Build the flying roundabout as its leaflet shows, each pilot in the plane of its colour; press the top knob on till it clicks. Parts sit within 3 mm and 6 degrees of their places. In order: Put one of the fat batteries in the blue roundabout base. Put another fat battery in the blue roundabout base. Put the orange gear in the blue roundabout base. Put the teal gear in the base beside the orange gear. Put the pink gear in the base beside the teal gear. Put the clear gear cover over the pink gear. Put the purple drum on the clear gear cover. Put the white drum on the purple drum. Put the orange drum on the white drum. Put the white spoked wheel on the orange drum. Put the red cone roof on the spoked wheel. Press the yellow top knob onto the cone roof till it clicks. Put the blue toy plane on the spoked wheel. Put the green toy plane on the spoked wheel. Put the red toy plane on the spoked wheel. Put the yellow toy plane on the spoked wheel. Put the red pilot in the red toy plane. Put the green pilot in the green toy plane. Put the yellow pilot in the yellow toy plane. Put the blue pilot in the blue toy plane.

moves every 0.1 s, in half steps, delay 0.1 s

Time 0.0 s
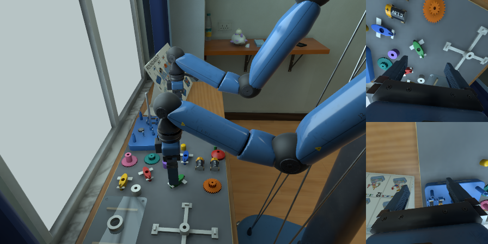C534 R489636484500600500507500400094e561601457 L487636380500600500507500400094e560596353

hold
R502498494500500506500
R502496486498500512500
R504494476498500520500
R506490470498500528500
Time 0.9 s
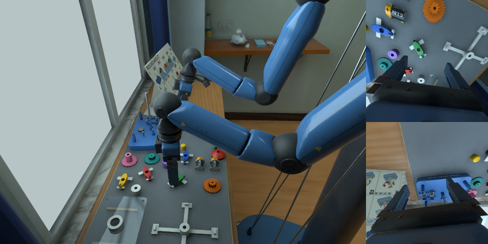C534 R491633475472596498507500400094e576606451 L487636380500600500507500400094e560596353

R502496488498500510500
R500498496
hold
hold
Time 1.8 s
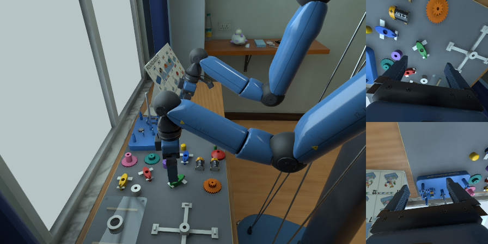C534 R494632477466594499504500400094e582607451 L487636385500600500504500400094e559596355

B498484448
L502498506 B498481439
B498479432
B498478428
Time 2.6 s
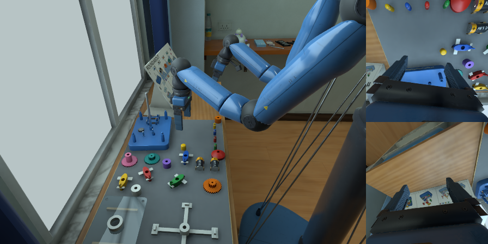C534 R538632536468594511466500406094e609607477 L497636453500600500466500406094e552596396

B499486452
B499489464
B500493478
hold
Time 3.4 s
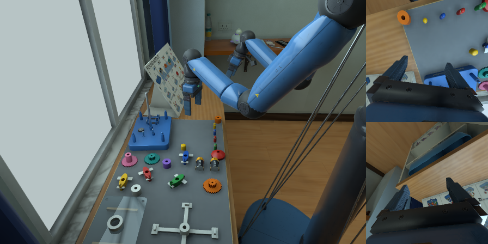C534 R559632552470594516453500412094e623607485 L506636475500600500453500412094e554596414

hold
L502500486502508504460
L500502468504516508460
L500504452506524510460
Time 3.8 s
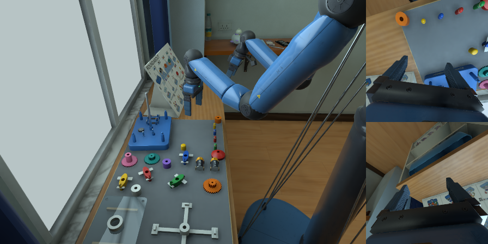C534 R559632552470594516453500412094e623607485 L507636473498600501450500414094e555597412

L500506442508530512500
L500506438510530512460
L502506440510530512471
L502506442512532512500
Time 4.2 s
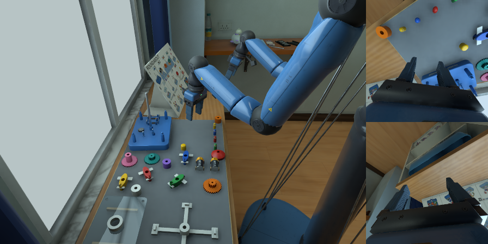C534 R559632552470594516453500412094e623607485 L506637461490599509432500427045e562603400

L502506442512532512500
L504506440512532510500
L504506440512532510500
L504506442514532508500
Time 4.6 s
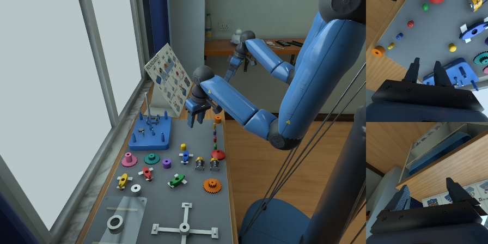C534 R559632552470594516453500412094e623607485 L507639446486596524414500448038e574608384

L504506442514532508500
L504506442514532508500
L506504442514532506500
L506504442516532504500
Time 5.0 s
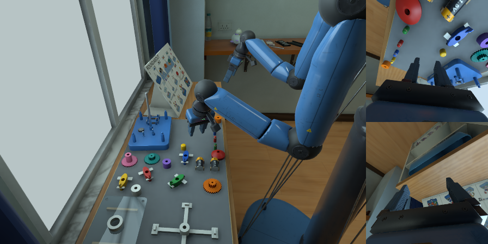C534 R559632552470594516453500412094e623607485 L508640435488593536405500468038e581609378

L506506442516532504500
L508506440516532504500
L508506442514532502500
L508510444514530500500
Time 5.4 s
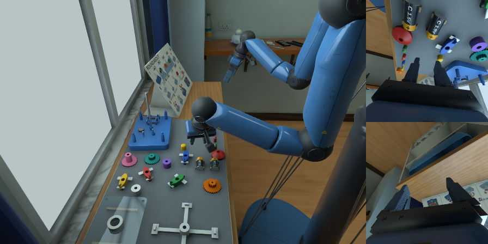C534 R559632552470594516453500412094e623607485 L509641421496587550400500492038e587609376

L508512448514528500500
L506518464508520500500
L502520482504510500500
L502512494
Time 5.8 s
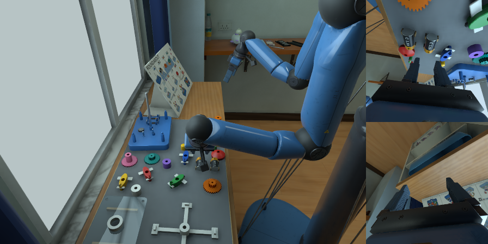C534 R559632552470594516453500412094e623607485 L511644412505582557400500510038e586609377

hold
hold
hold
L498512494500498500500
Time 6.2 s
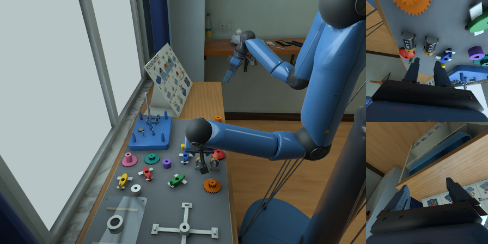C534 R559632552470594516453500412094e623607485 L511645412506582557401500510038e586609377

L496526490500496500500
L496534492
L498538494500498500500
L500536496
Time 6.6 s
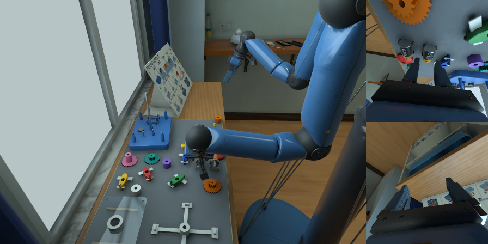C534 R559632552470594516453500412094e623607485 L510651410505582557400500509038e587609377

L502528500498498500462
L500516500
L500506500500500500500
hold
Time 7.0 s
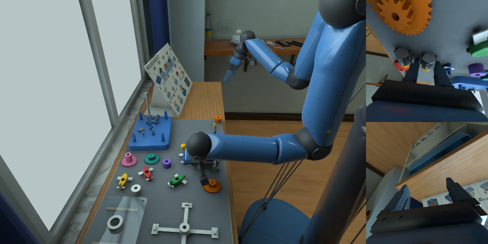C534 R559632552470594516453500412094e623607485 L510656410504582557400500508037e588609377

hold
hold
L500482500
L498466504500498500500
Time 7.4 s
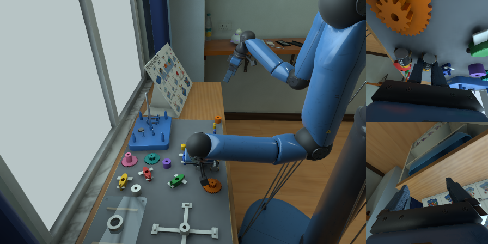C534 R559632552470594516453500412094e623607485 L510656410505582557400500508025e587609377

L488458520500490500500
L478458538500482500500
L470460554500472500500
L464464564500466500500
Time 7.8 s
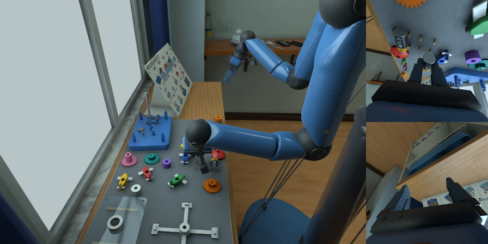C534 R559632552470594516453500412094e623607485 L507647416499582557400500498025e587609377

L462468568502464500500
L460472570502464500500
L460474570500464500500
L460476570500464502500
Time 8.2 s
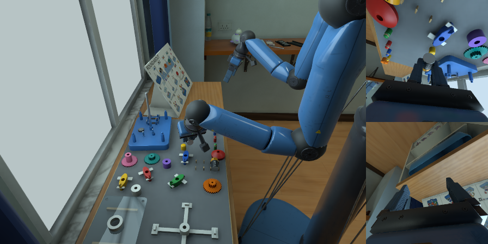C534 R559632552470594516453500412094e623607485 L498640431484583554404501471025e584609377

L458476572500464502500
L458478574500466500500
L456480574500466500500
L454484574500464500500
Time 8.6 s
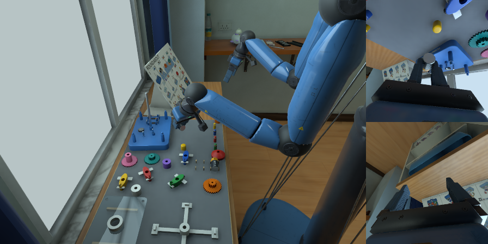C534 R559632552470594516453500412094e623607485 L488635449468583546418500443025e573608383

L452488568502464500500
L452492560502464502500
L454498548500464502500
L458502536500464500500
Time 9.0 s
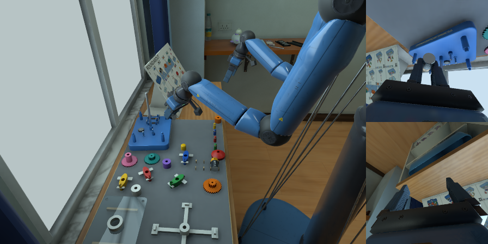C534 R559632552470594516453500412094e623607485 L479634462457582538434500425025e565606390

L460504526500464500500
L460506520500464500500
L462508518500466500500
L462508516500466502500
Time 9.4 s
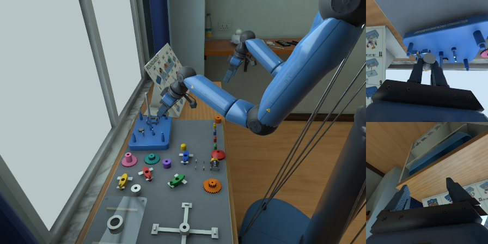C534 R559632552470594516453500412094e623607485 L470635468449582525457500410025e558603399

L464510514500464502500
L464512514500464500500
L464514514500466500500
L468516514500468500500
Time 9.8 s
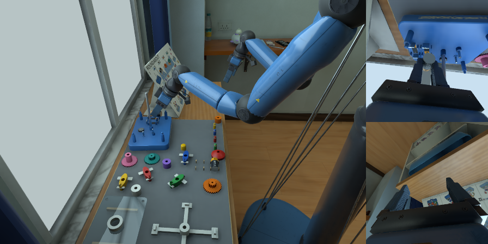C534 R559632552470594516453500412094e623607485 L461638471444582510482500402025e551597408

L478518510500476500500
L488516504500486500500
L496510500
hold
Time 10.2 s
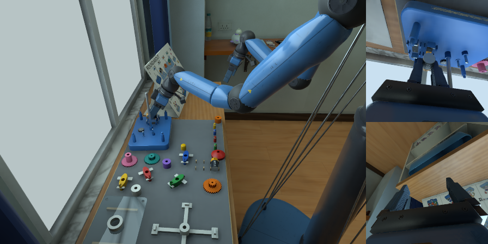C534 R559632552470594516453500412094e623607485 L457642473443582501498499400025e546592415

hold
hold
L500510498500500502500
L498520498
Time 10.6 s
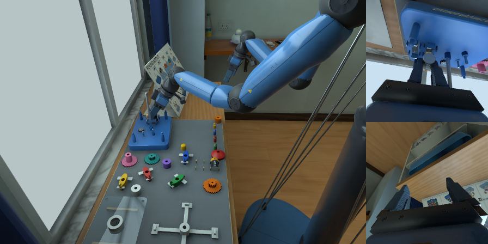C534 R559632552470594516453500412094e623607485 L457642473443582501498500400025e546592415

L498520498
L500518498
L500516498502500500500
L498518500
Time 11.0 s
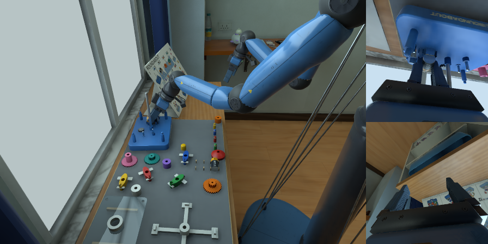C534 R559632552470594516453500412094e623607485 L457647473442582501498500400025e546592415

L500510500
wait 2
L500500500500500500510
L500500500500500500505
hold
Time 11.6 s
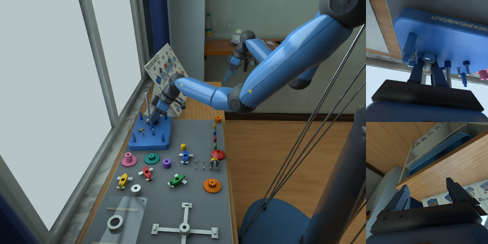C534 R559632552470594516453500412094e623607485 L457649473443582501498500400025e546592415

hold
L500498500
hold
hold
hold
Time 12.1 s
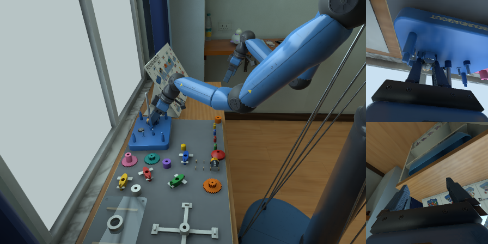C534 R559632552470594516453500412094e623607485 L457648473442582501498500400030e546592415

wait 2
R496500482500494500460 L500484500
R490502462500486502460 L502466498
R484504440502476504460 L514452494
R479504420502470504500 L528446486
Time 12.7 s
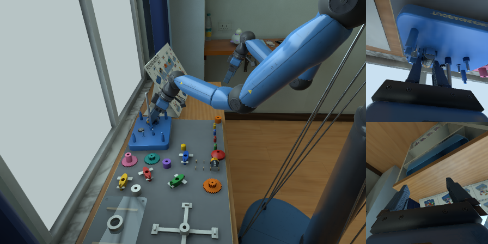C534 R557633547468594514460500408094e625608481 L457644473442582501498500400030e547593414

R477504408502466504500 L542450474
R477504406500464506460 L548460460
R475504408500464506500 L538474438
R475504408500464506500 L521486420
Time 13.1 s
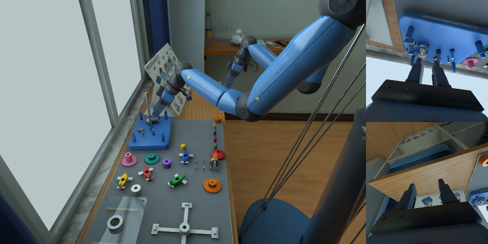C534 R552634527462592506485500401043e631609474 L466633466442582502498501400030e555600406

R475506406498464504500 L503494408
R475506406498464504500 L493498404
R475506406498464506500 L489500402
R477506406498464506500 L487502402
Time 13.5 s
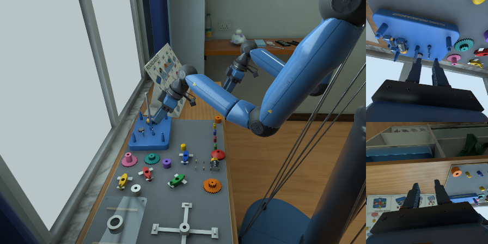C534 R547635509459591497509500400039e635609471 L467632448442582502498501400030e560604397

R477504408498464506500 L487502402
R477504408498464506500 L485502404
R477506406496464504500 L483502404
R477506406496464504500 L483502406
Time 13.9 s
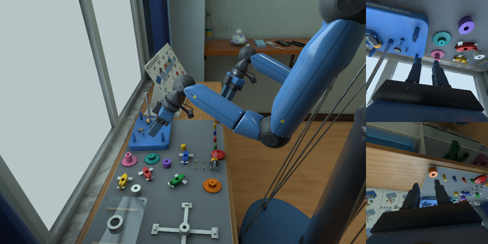C534 R541636485458589483539501408039e637609471 L463633424443582502498501400030e565607386

R477506406496464504500 L485502414
R477504406496464504500 L488502428
R477504408496464504500 L490500448
R479504408496464504500 L494500468
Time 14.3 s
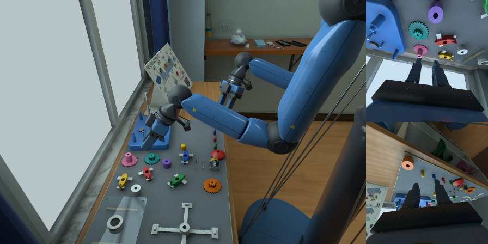C534 R537638467462588472560500420039e635609472 L461633408443582502498501400030e567607382

R479504408496464504500 L498500486
R477504408494464504500
R477504406494464504500
R479506406494464502500 L500500500
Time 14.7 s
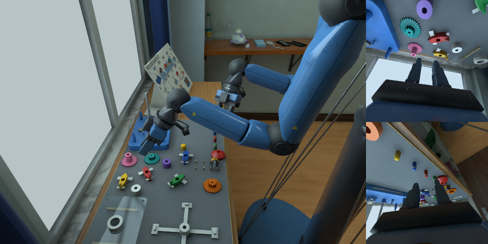C534 R532639444470586458581500442039e626608472 L460633404442582501498500400030e567607381

R479504408496464502500
R479504408496464502500
R479506408494466502500
R481506410494466502500
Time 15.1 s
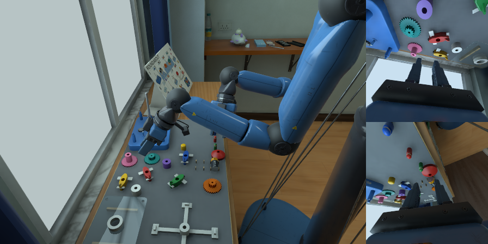C534 R528640426480584450593500463039e617607469 L460633404442582501498500400030e567607381

R483508420494468500500
R486512432496472500500
R488516454498482502500
R494514474498490502500
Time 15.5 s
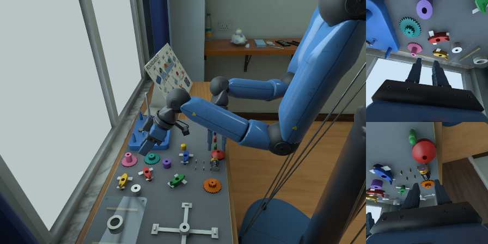C534 R525643408493582444599500487039e605604464 L460633404442582501498500400030e567607381

R498508490498496500500
hold
hold
hold
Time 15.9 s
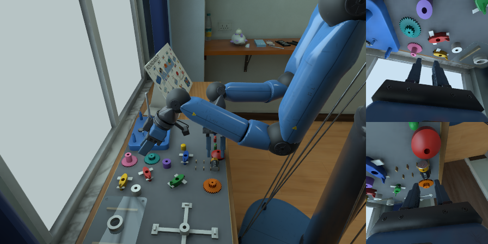C534 R524645405495582443600500491039e603603463 L460633404442582501498500400030e567607381

R500512502
R498526502500498500500
R500536502
R500538500500498500500
